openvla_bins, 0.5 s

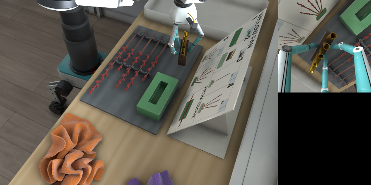R 155 -159 956, 10 57 81, -97 -12 20, 30, tips 0 -26 199, 17 10 198, -15 10 198. Camera 788, -2 -58 -81

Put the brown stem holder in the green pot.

80 189 86 129 157 146 22 128 128 128 128 128 128 128 128 128
